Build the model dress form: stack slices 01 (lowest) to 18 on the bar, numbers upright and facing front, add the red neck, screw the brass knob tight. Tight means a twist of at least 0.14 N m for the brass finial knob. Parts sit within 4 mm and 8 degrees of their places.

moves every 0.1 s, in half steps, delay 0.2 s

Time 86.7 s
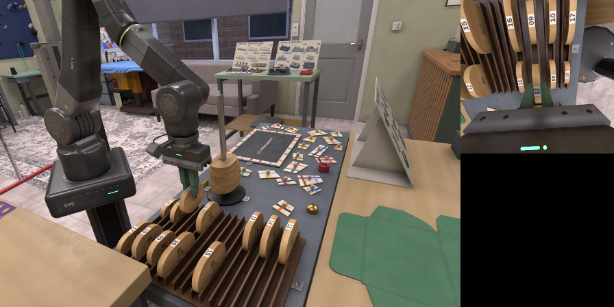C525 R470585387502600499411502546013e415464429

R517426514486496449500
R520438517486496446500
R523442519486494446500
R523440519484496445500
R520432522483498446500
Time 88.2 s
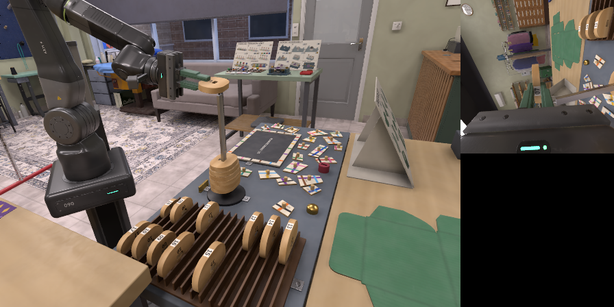C525 R485528413591514460490599510013e367452449

R506534534491504492500
R501526511
hold
R498500499
hold
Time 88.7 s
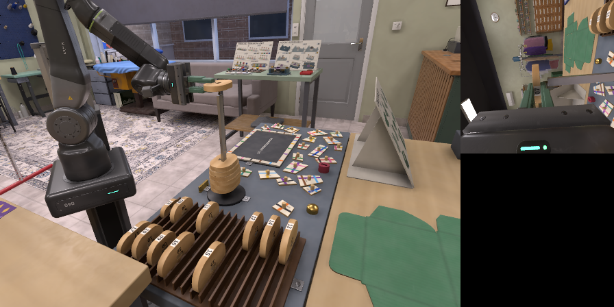C525 R486532425588500453500600500013e384453452

hold
hold
R500500497
R501502496
hold
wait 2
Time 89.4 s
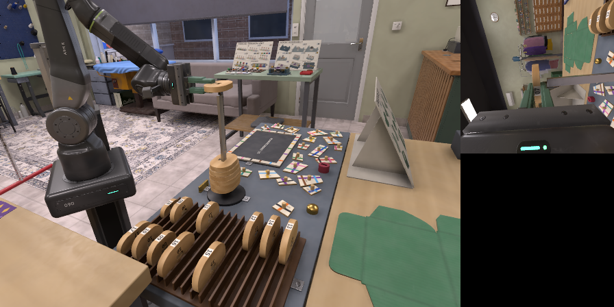C525 R486533424588500453500600500013e384453452

R498500499
R498502499
R498506499
R498510499
R498512499
R498512499
R498510499
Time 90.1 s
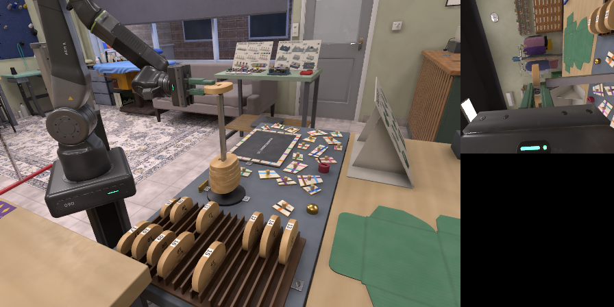C525 R486534424588500453500600500013e387453453

R498510499
R498510499
R498510499
R498508499
hold
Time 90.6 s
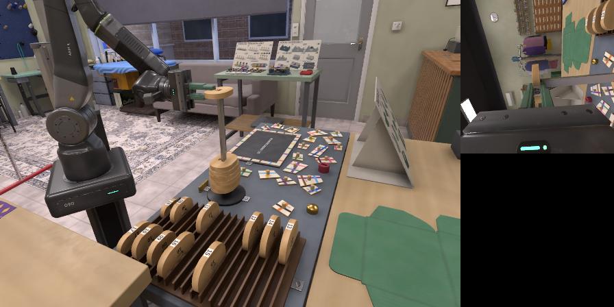C525 R486537424588500453500600500013e391454453

hold
hold
R498526499
R498556499
R500578500
R498586499
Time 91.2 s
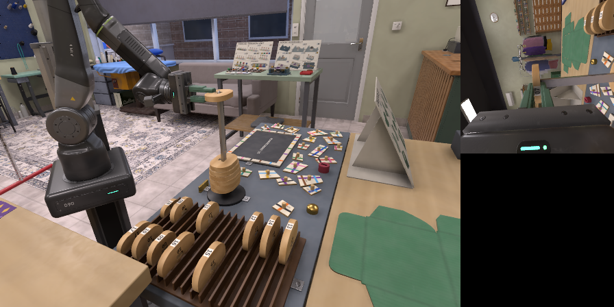C525 R486542424589500453500600500013e400457456

R498590499
R498590499
R498586499
R498578499
R497564497
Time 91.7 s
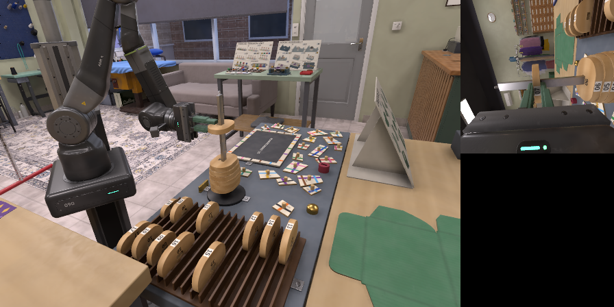C525 R486563424589500454500600500013e428470462

R498550499
R498528499
hold
hold
hold
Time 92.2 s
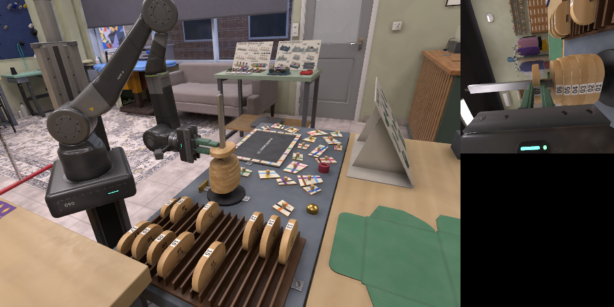C525 R486579424589500454500600500013e448487467

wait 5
R498498499500500500511
hold
hold
hold
hold
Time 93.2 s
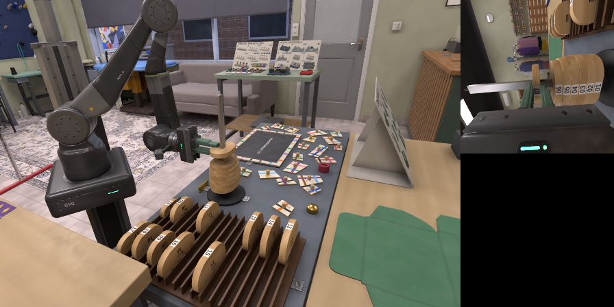C525 R486578424589500453500600500013e447487467

hold
hold
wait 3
R493500502
R490502505
R488504505
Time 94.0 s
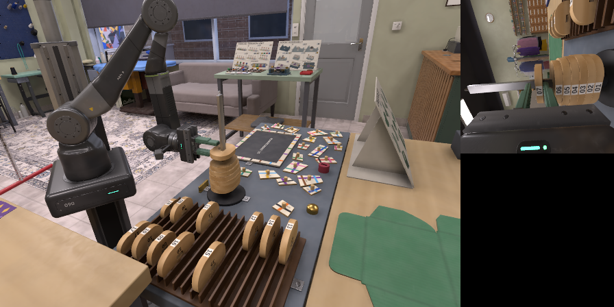C525 R486579424589500453500600500024e447487467

R489504504
R489504504
R488504505
R488504505
R489502504
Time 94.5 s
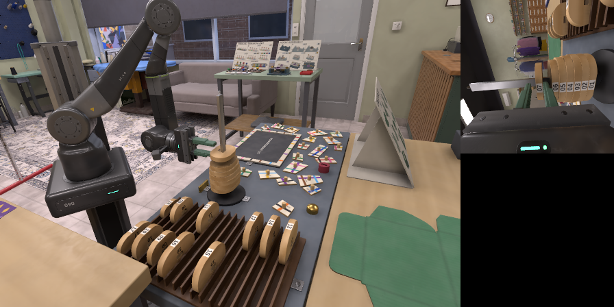C525 R483580426589500453500600500024e449489470

R489502504
R486502504
R479498506502500504500
R476494503505498510500
R475494492511496518500
